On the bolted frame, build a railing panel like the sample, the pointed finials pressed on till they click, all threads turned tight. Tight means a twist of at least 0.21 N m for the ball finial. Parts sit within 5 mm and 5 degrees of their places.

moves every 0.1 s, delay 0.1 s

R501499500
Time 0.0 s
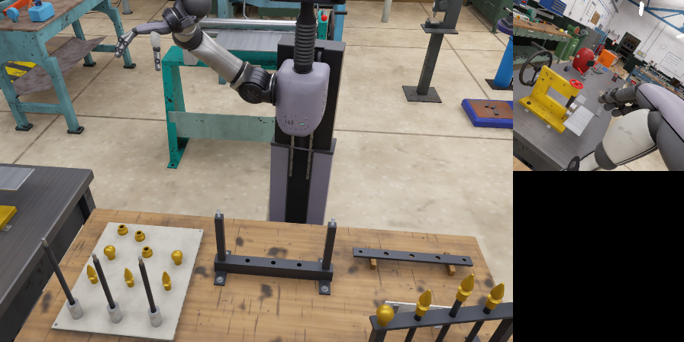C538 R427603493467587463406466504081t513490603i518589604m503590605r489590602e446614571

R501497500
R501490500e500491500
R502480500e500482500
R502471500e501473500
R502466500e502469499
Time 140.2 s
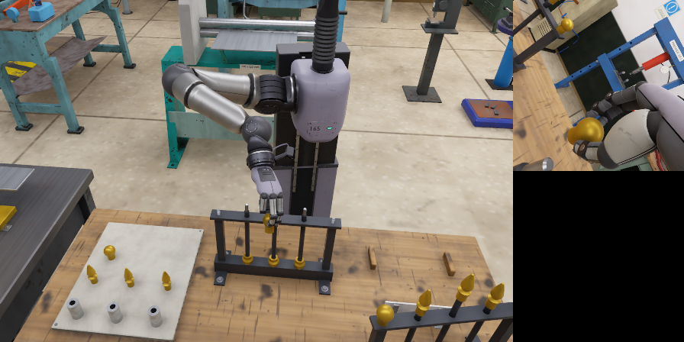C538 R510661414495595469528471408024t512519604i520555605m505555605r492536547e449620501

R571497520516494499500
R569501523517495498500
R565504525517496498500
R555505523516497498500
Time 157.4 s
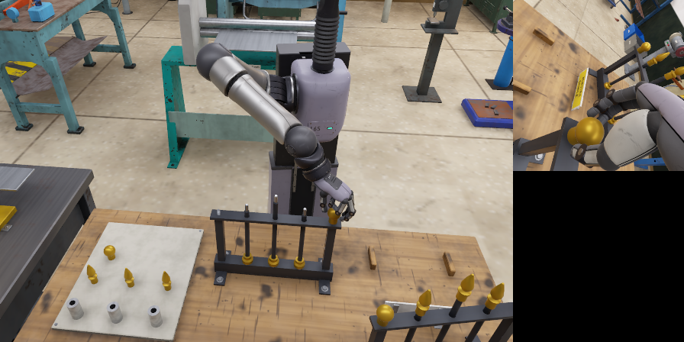C538 R547669427500600500587500450035t512514605i520561605m505561605r492535548e475601485

Rr500499505
Rr500499504
R501499501500493500500r500500503
R501499501500480500500
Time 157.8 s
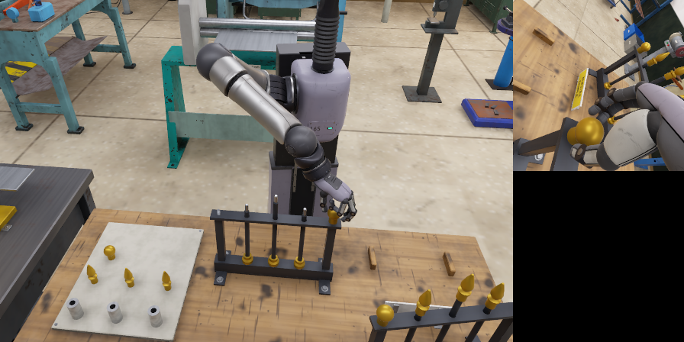C538 R547669427500600500587500451037t513514605i520563605m505564605r492534554e475601486

R501500501500462500500
R500500501500446500500
R500500502500434500500e508548464
R500499502500427499500
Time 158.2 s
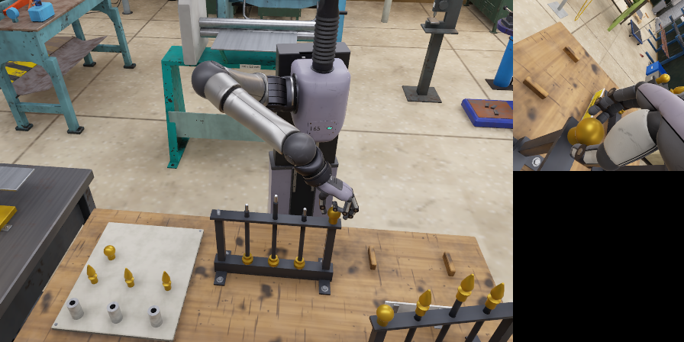C538 R546669427499600500599501488037t513514605i520563605m505564605r492534555e472610480

R500499502500424499500
R499499502500423499500
R499499503501424499500
R499499502501424499500
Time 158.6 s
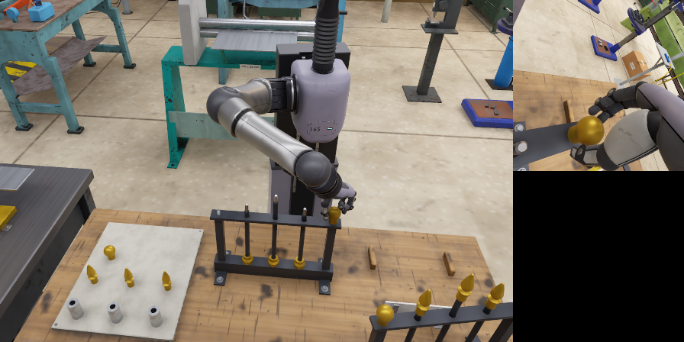C538 R546669427499600499578501563037t513514605i520563605m505564605r492534555e482621469

R499499502501424500500
R500499501500424500500e559500489
R500499501500423501500e559481500
R500498501500424501500e554470508
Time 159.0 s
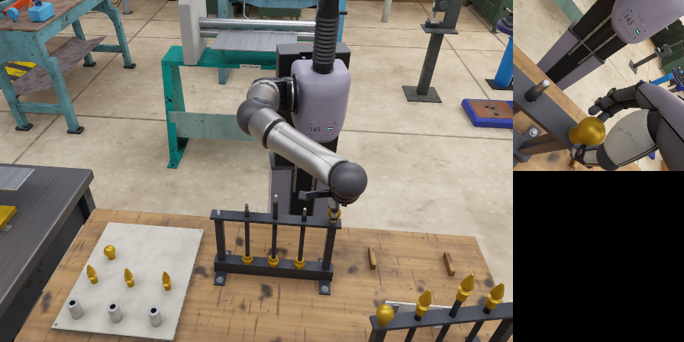C538 R546670427501600500517500598037t513514605i520564605m505564605r492534555e500624462

R499497500500424501500e542467513
R499497500500424501500e531465517
R499498499500424501500e522461521
R499499499500424501500e510460523
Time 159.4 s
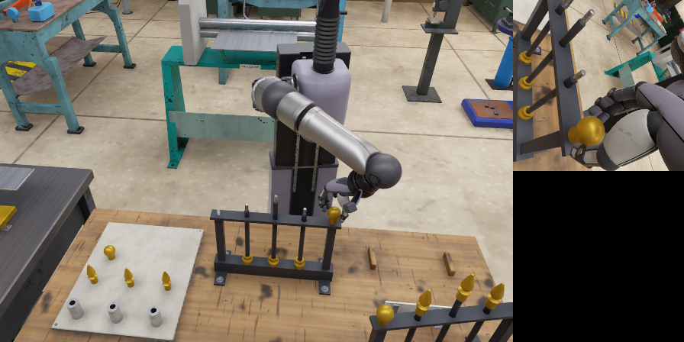C538 R546669427501600499432501574037t513514605i520564605m505564605r492534555e514615465

R499499499500424501500
R500499500500424501500
R501499500500424501500
R502499500500424501500
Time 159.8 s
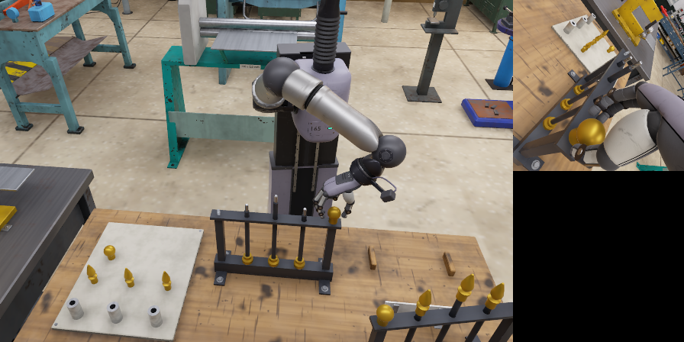C538 R545669426500600499400500501037t513514605i520564605m505564605r492534555e515604471

R503498500500424501500
R503498501500423501500
R503499502500423500500
R503499503500424500500
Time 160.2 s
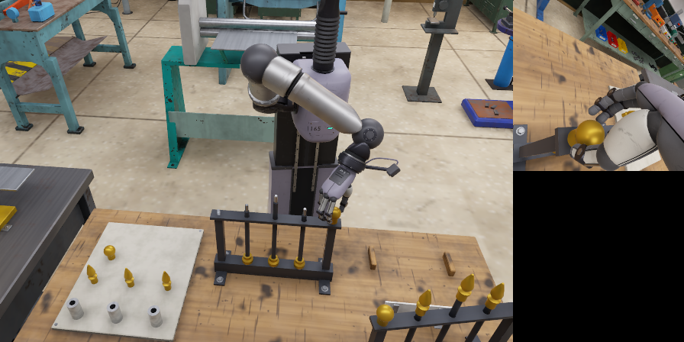C538 R546669426500600500431500428037t513514605i520564605m505564605r492534555e502598476

R503499503500424500500
R503499502500424500500
R502499502499429500500
R501499502499438500500
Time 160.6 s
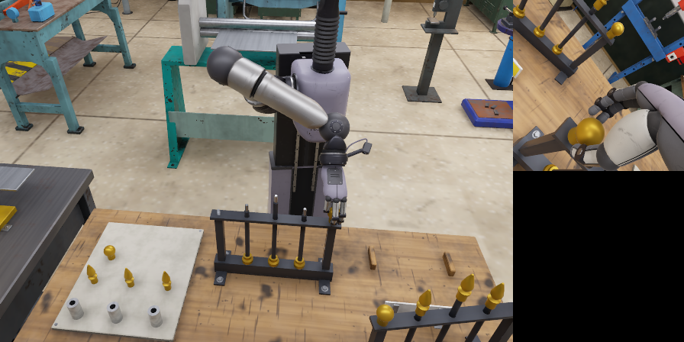C538 R546669427500600501506501400037t513514605i520564605m505564605r492534555e482601481

R501499501498453500500
hold
R501499500499486500500
hold
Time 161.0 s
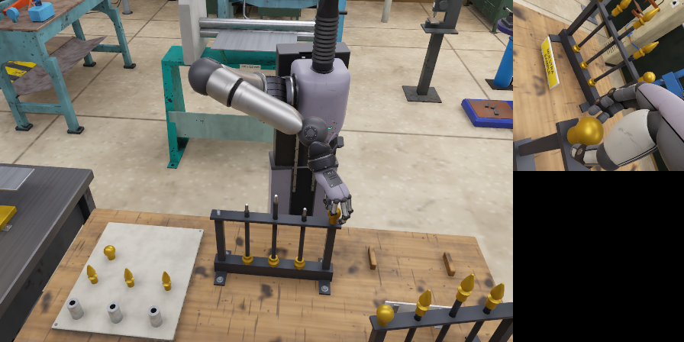C538 R546669427500600500552500414037t513514605i520564605m505564605r492534555e470608483

hold
hold
hold
Rt500505500i500495500m501495500
hold
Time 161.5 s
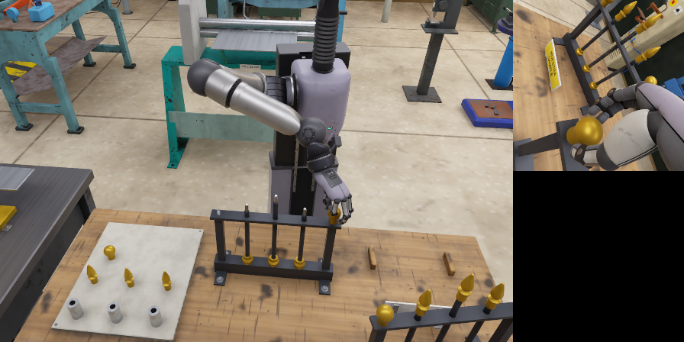C538 R546669427500600500554500416037t513514605i520564605m505564605r492534555e470609483

Rt500505500i500495500m500495500
Rt499500500i500495500m500495500
Rt500499500i500495500m500495500
R502500500i500495500m500495500
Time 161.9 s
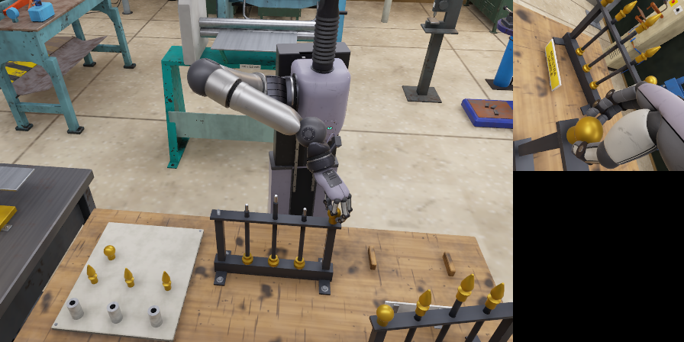C538 R546669427500600500554500416028t513517605i520558605m505558605r492534555e470609483

Rt500503500i499499500m500499500
Rt500510498i499498499m500497498r500500499
Rt501517496i499495498m500495497r500500497
Rt501520495i499493498m499492497
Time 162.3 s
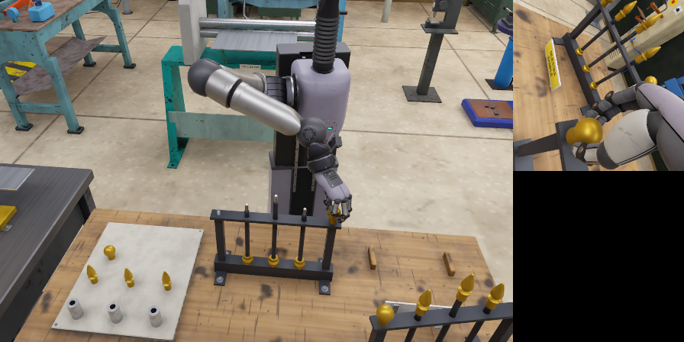C538 R546669427500600500554500416027t513516605i520555605m505556606r492534555e470609483

R501499501500507500500t501518496i499492498
R501499500500520500500t501515497i499493498r500500498
R501500500500538500500t501512497i499494498m500494498r500500498
R501500500500555500500r500500498
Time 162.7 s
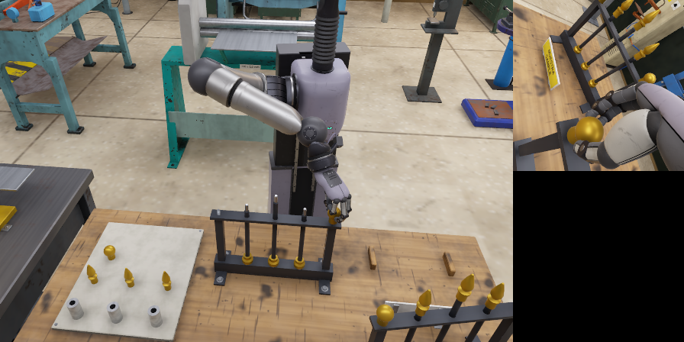C538 R546669427500600500551500414024t512519604i520555605m505556605r492534552e471608483

R500500500500566500500r500500498
R500499499499573500500t502513497r500500498
R499499500499576501500t503515497i499493499m500493498r500500498
R499499500499577501500t503517496i499492498m500492497r500501498
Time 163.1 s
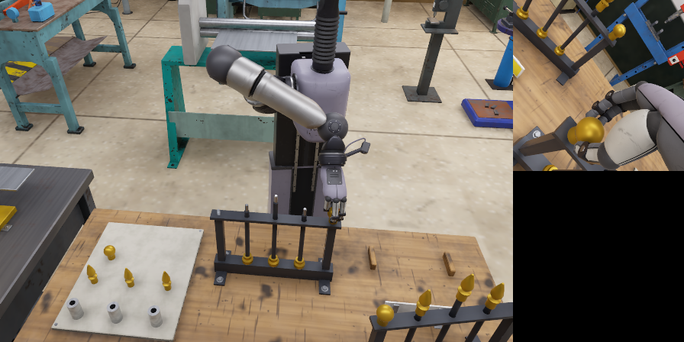C538 R546669427500600501488501401025t511518604i520555605m505556605r492534550e484599481

R499500501499576501500t503516497i499493499m500493498
R500500501499576501500t503518496i499493498m500493497
R500500501499576501500t503519495r500501499
R500500502500576500500
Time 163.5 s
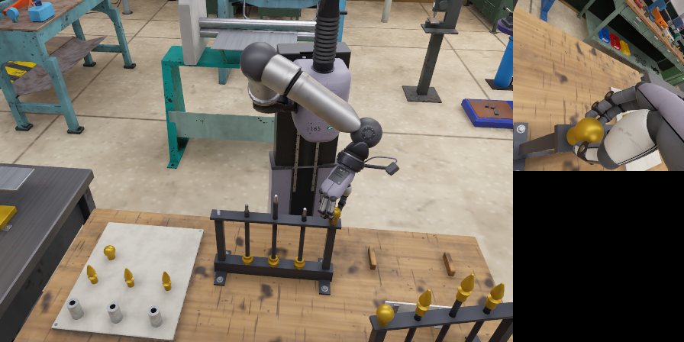C538 R546669427500600500419500441024t512518604i520554605m505555605r492535548e504597476

R500500502500576500500
R500500502500576500500m500492497r499501500
R500500502500576500500
R500500502500576500500
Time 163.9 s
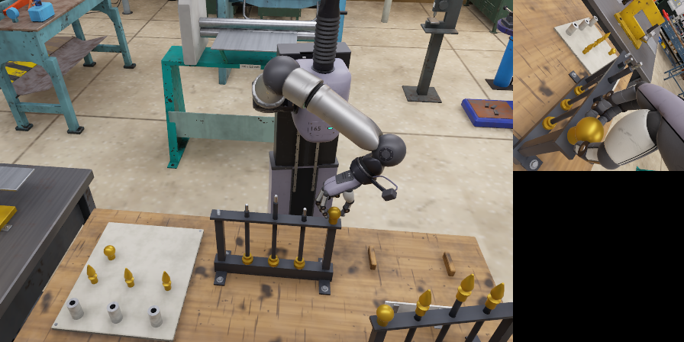C538 R546669427500600500402500519024t512519604i520555605m505556605r492536547e516604471

R501500502500576500500
R501500502500576500500
R501500502501576500500e475517489
R501500502501576500500i498492497e457518490
